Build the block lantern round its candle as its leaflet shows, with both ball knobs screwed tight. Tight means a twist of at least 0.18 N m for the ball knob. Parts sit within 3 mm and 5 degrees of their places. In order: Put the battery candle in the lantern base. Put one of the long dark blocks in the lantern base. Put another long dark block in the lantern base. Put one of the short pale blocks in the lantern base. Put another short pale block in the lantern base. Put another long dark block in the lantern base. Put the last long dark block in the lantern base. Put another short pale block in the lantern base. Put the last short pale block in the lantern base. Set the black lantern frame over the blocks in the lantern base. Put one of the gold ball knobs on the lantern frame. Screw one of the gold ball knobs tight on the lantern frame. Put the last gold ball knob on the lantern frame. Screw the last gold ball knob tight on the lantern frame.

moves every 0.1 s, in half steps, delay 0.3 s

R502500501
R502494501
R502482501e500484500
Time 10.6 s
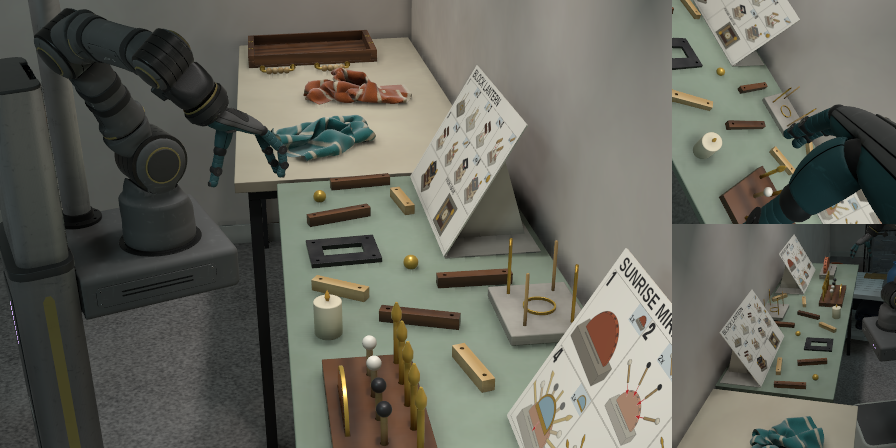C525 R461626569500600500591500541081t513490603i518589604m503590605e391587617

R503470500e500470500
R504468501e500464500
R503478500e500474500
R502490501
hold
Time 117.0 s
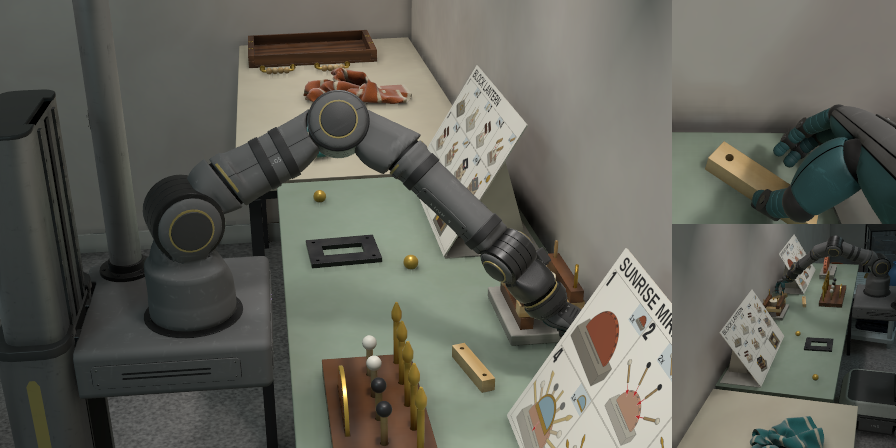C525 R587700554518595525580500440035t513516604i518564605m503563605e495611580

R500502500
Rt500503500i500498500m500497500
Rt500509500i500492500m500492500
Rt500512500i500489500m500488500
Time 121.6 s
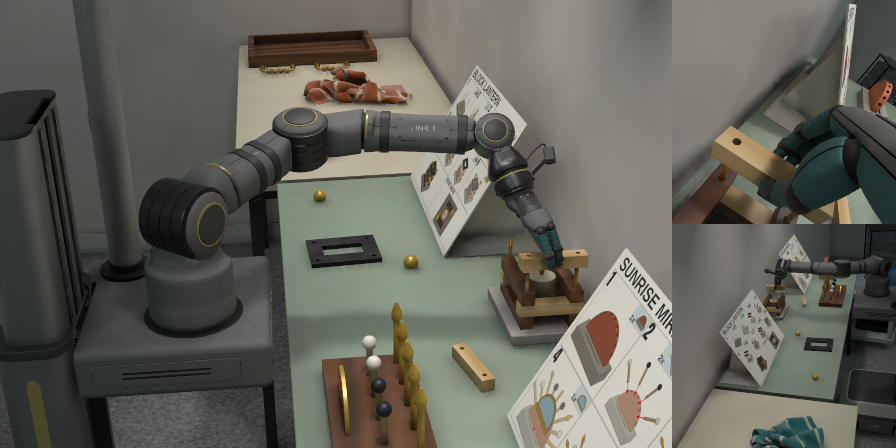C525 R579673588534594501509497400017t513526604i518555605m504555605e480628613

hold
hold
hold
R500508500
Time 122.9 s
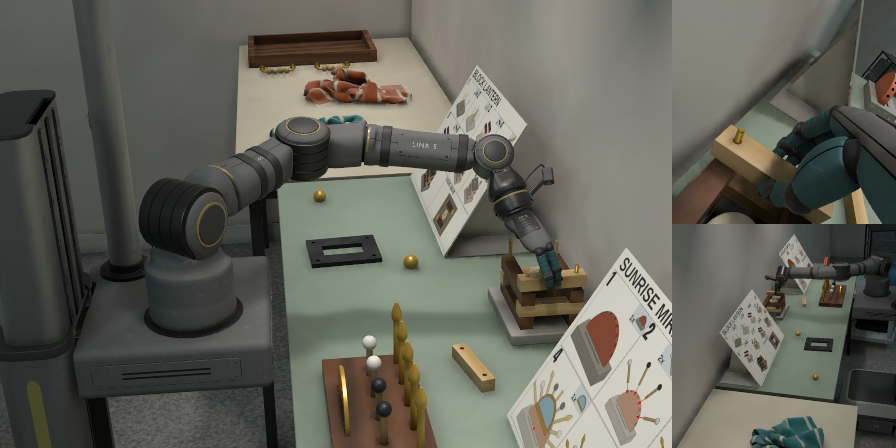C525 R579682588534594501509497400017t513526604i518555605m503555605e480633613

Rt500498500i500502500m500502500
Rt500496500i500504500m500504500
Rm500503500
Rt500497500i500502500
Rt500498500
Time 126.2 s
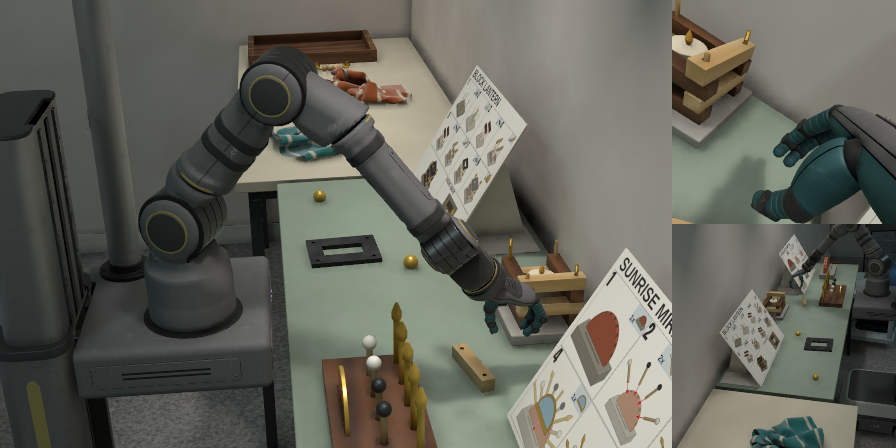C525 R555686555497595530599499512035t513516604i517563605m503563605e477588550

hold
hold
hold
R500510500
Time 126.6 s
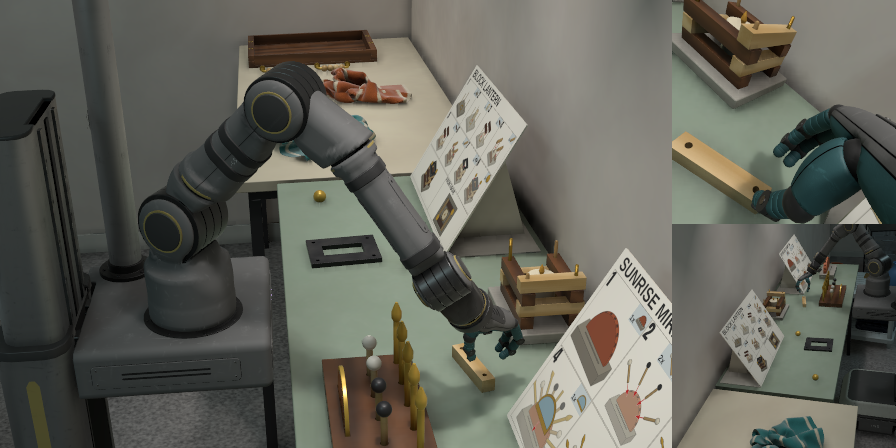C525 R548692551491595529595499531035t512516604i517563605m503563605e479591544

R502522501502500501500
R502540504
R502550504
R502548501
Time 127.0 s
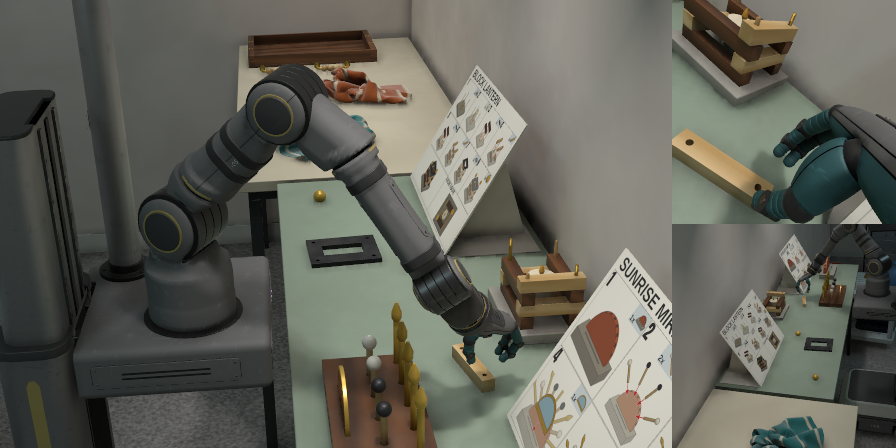C525 R548694551491595529595500531035t512516604i517563605m503563605e479592544

R500540500
R500524500
hold
hold
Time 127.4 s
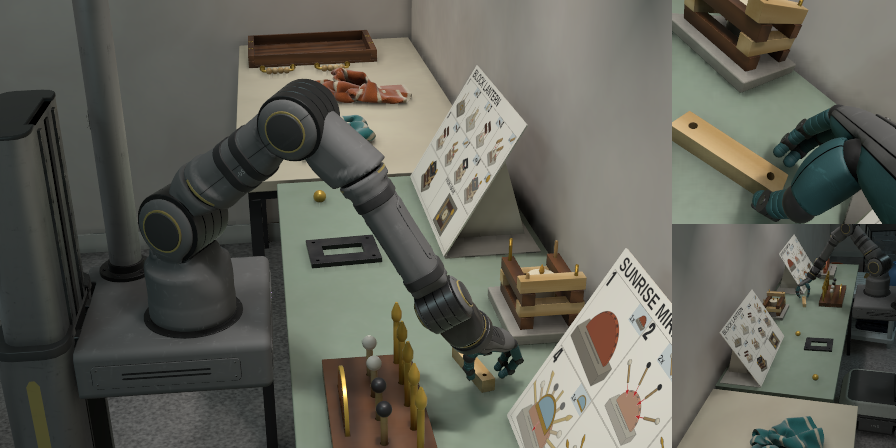C525 R548702552490595530595500531035t512516604i517563605m503563605e483596541

Rt500503500i500497500m500497500
Rt500508500i500491500m500492500
Rt500512500i500488500m500488500
Rt500511500i500489500m500489500
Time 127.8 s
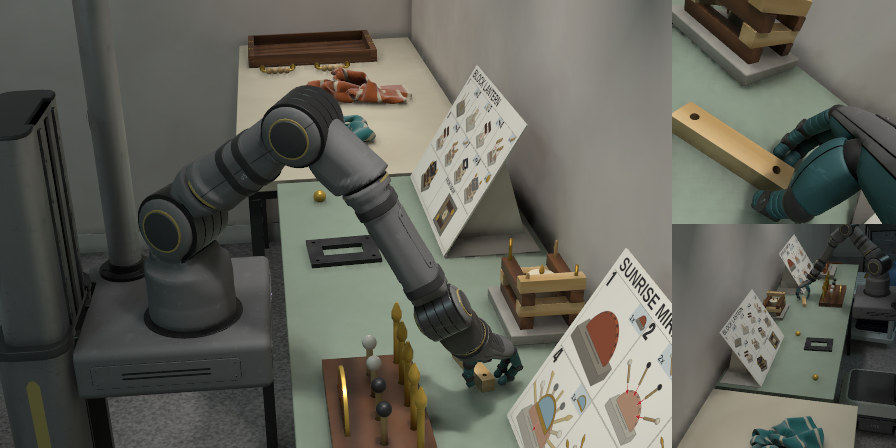C525 R548704552490595530595500531035t512516604i517563605m503563605e484598540

Rt500504500i500496500m500495500
Rt501504499i500496499m500499499
Rt501512496i500492497m501497498
Rt502520493i499487495m501495497
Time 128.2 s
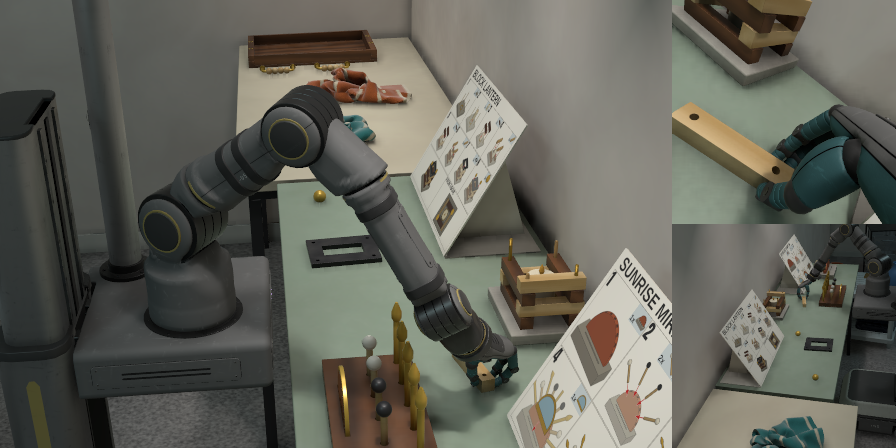C525 R548704552490595530595500531019t512523605i518554606m503554606e484598540

R500498500t502520493i499487495m500494497
R500490500t502521493i499485495m500492497
R500480500
R500462500
R502448501
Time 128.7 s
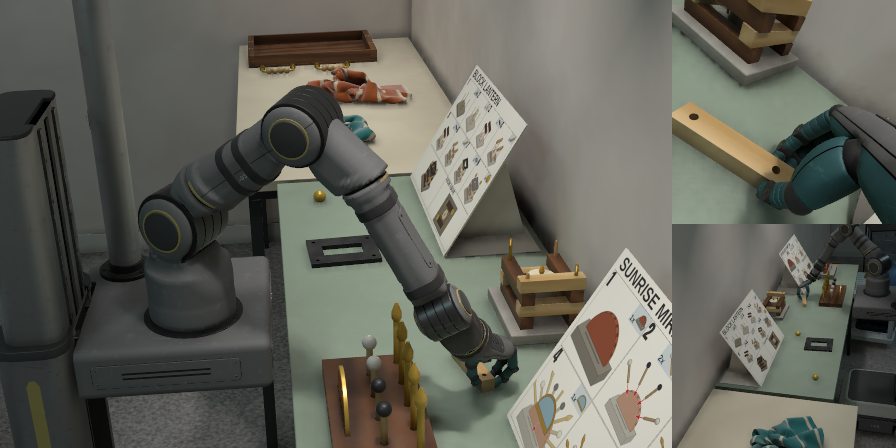C525 R548704552490595530595500531017t513524604i517553606m504554605e484598540

R502448501
R502460501
R501478498
hold
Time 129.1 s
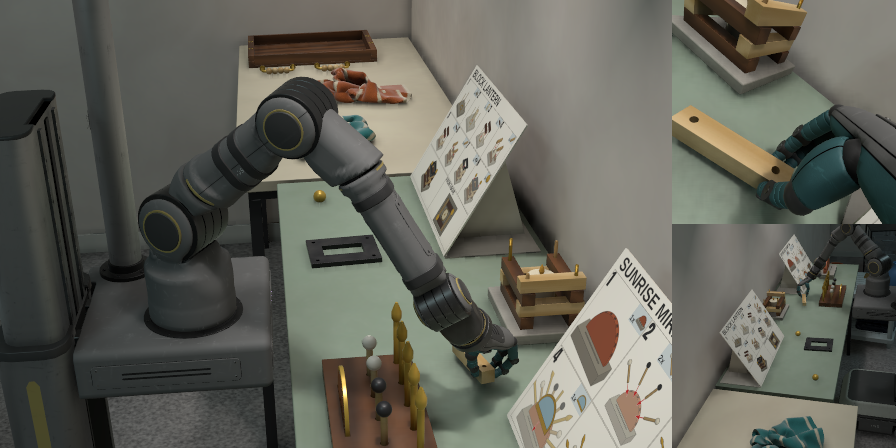C525 R548699552490595530595500531017t513524605i517553606m503553605e482595542

hold
R500498500
hold
R500496500499502502500
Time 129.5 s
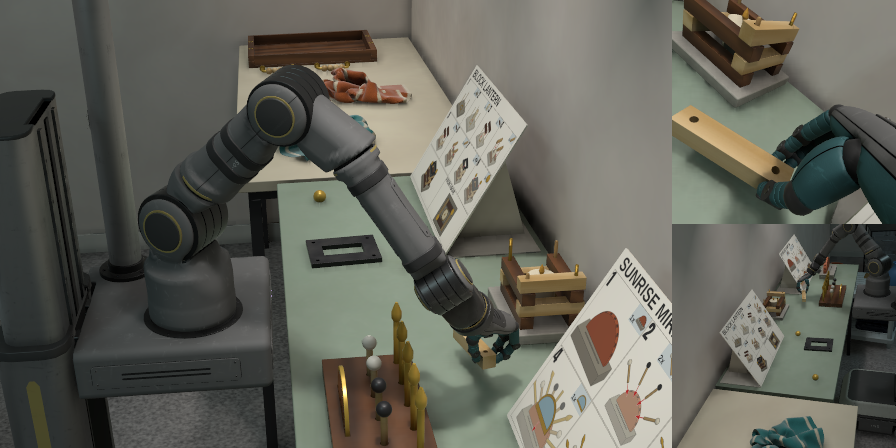C525 R548694552490595530595500531017t513524605i517553606m503553605e480592544

R503486505500506503500
R507470514502516507500
R513442529504532511500
R519412544507548516500
R523384557510562519500
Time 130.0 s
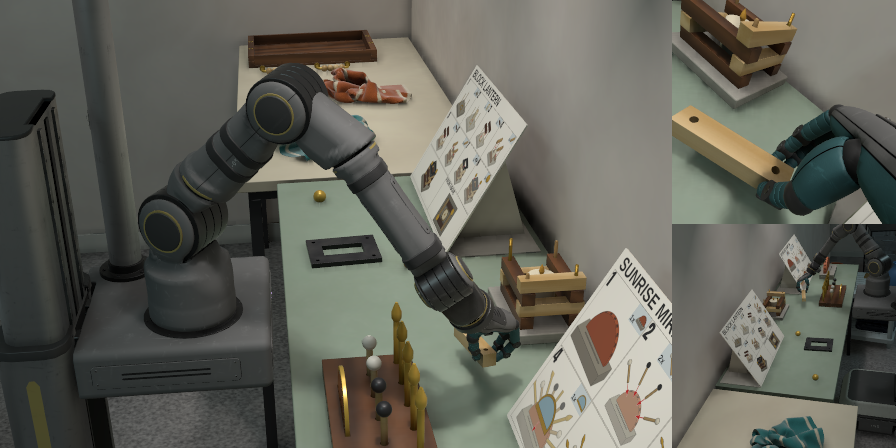C525 R549693552490595530595501530017t513524605i517553606m503553605e479592544

R525366567515570523500
R529358572518576522500
R530356574519578521500
R532358578520580519500
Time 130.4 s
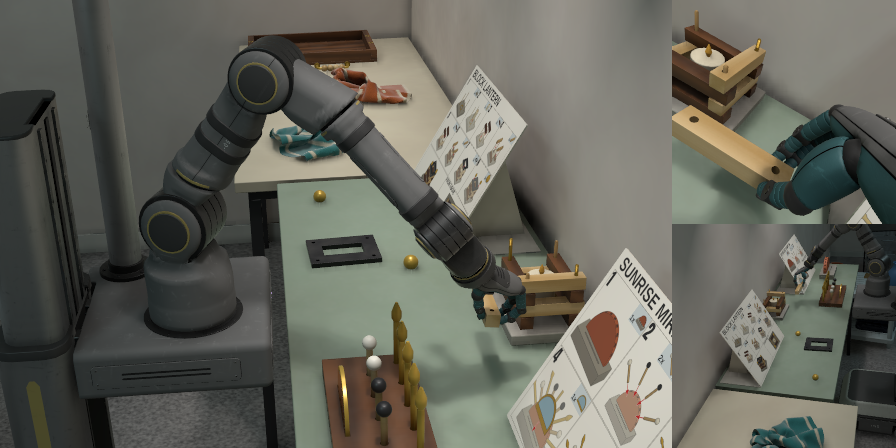C525 R552677560490593537600510501017t513524605i517553606m503553605e473584553

R531360582522578521500
R535368590519576524500
R535386599516574528500
R535450609501570524500
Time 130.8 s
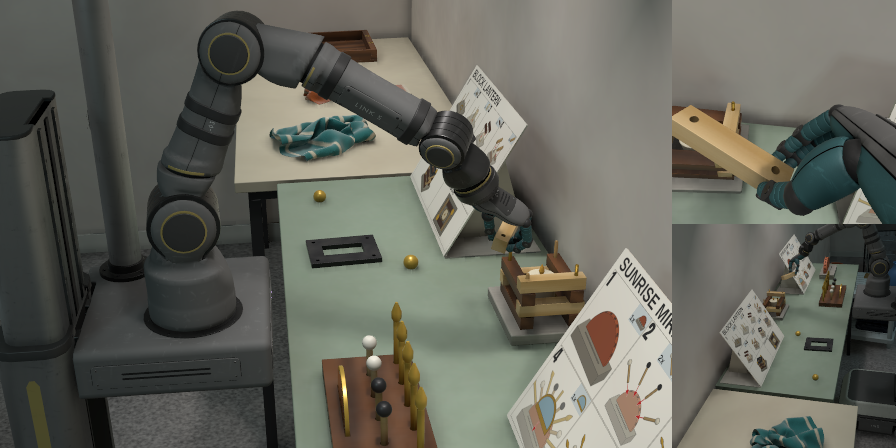C525 R556656572497588548591522465017t513524605i517553606m503553605e461578564

R530522618485568519500
R520588612468568505500
R510620601458570491500
R504628583453566482500
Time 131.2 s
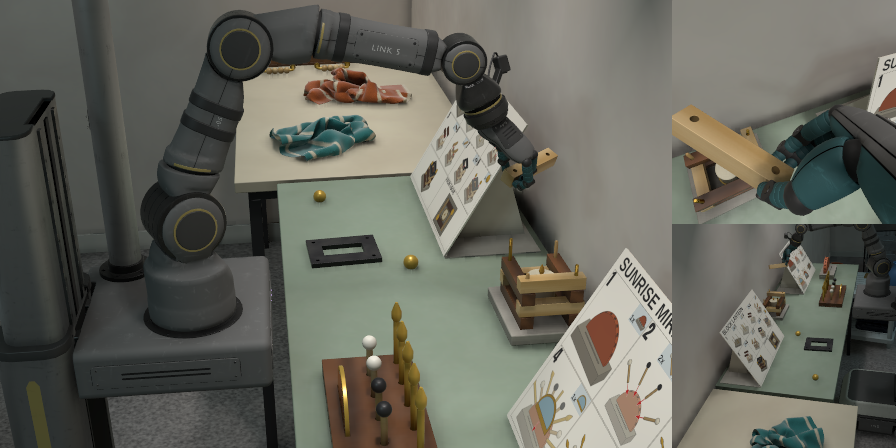C525 R563637591509584553560538429017t513524605i517553606m503553605e462579572

R501620568454558480500
R502594548464544484500
R499564530475530490500t501521492m500494498
R499534514487516494500
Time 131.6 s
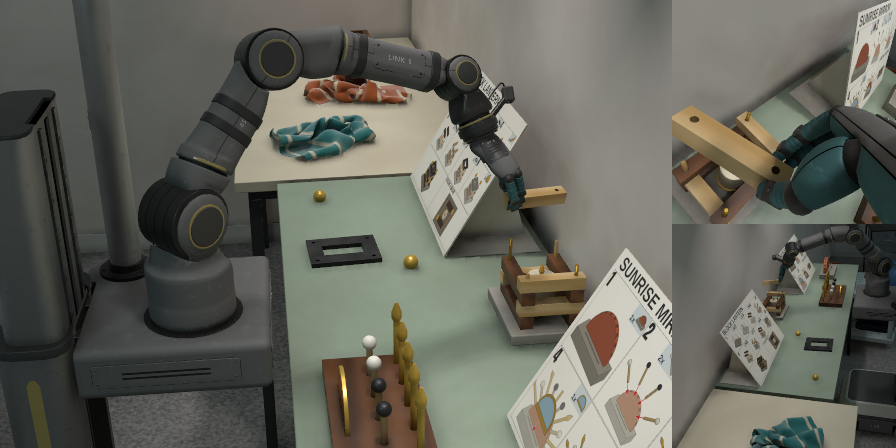C525 R565656607527593524527516405017t513524605i517553606m503553605e470590592

hold
hold
hold
hold
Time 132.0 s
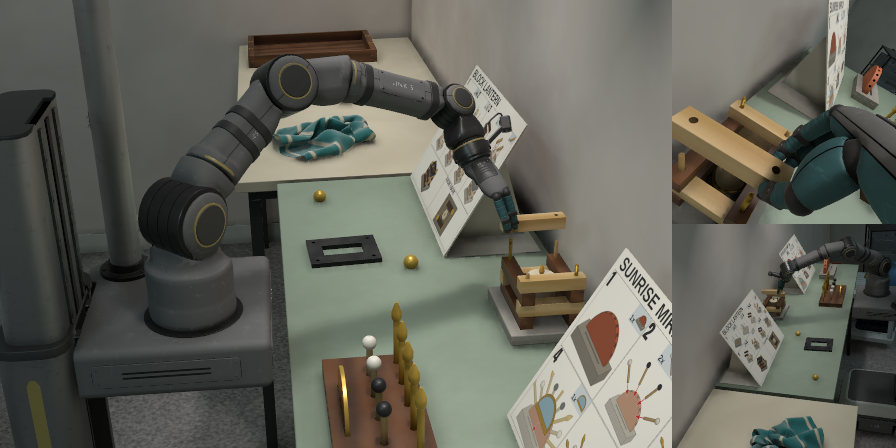C525 R566667612536593504510500401017t512524604i517553606m503553605e474604605

R506502502499502507500
R511508506497504513500
R516514508496506520500
R515518510495504525500
R512518507498504522500
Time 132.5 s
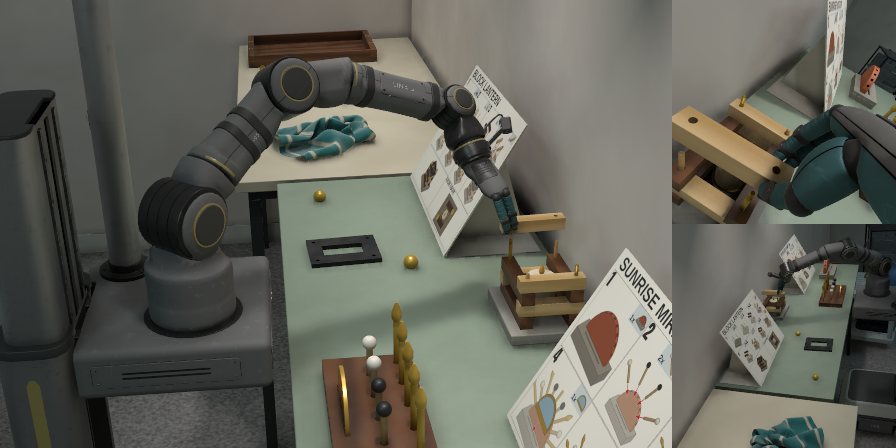C525 R566668612535594504510500400017t512524604i517553606m503553606e475605605

R506518502
R501514498502500501500
R497512497502500494500
R497508497500500490500
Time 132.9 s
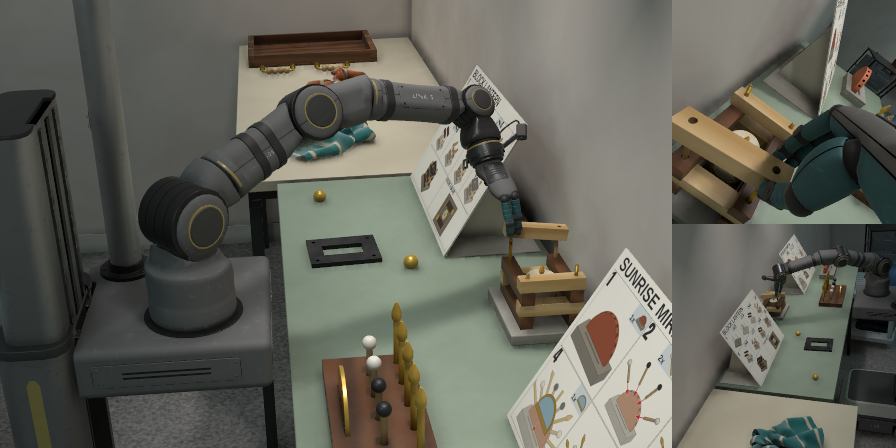C525 R568671614522598500507498400017t512524604i517553606m503553606e484616604

R497508497500500490500
hold
hold
hold
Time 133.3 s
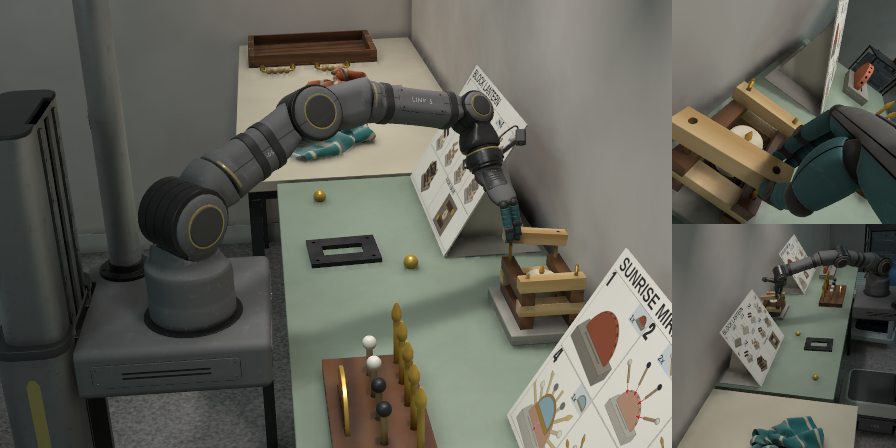C525 R568673614524597500506499400017t512524604i517553606m503553606e483616604

hold
hold
hold
hold
hold
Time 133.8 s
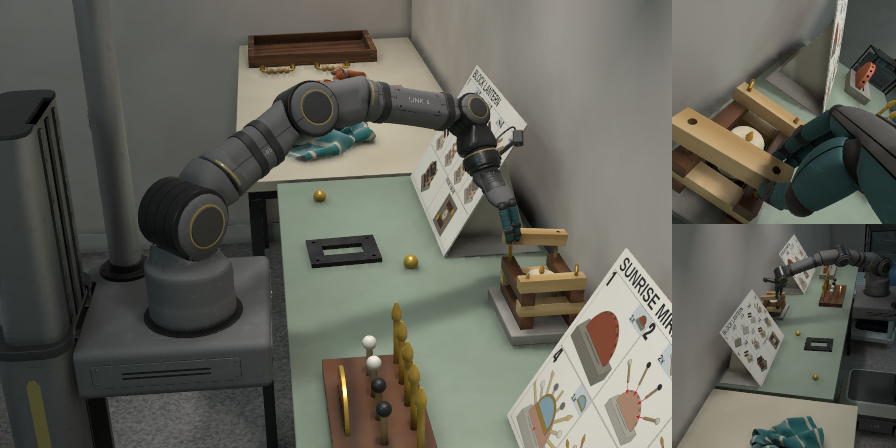C525 R568674614526596501506499400017t512524604i517553606m503553606e482615605

R500504497499500494500
R498512499499502489500
R497522497501502486500
R497528497500502487500t503520493i500485494m500493497
R498532499500500490500
R498532499
R500528497501500496500
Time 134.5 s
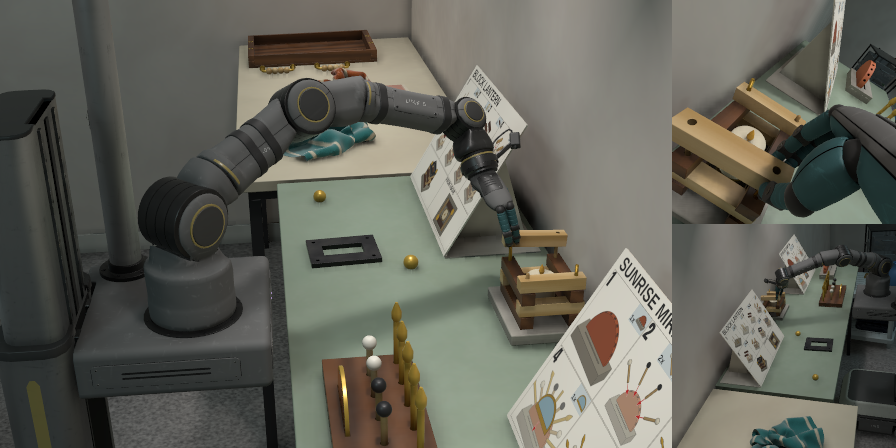C525 R567675614531595500506498400017t511524604i517553606m503553606e480614606

R500520497t502516495i500489496m501495498
R501512498t501505499i500496499m500498500
Rt500499500i500501500m500501500
Rt500499500i500501500m500501500
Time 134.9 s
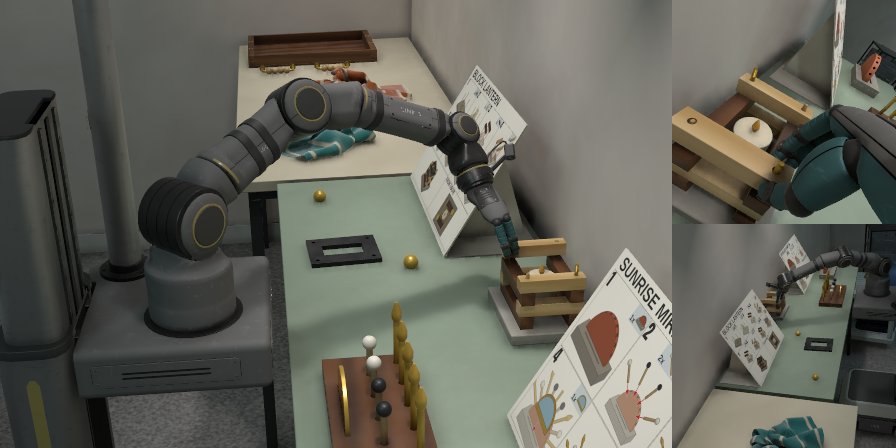C525 R567681614535594500506498400017t512523604i517552606m503553605e479615608

Rt500499500i500502500m500502500
Rt500498500i500502500m500503500
Rt500495500i499507500m500506500
Rt501495500i500506500
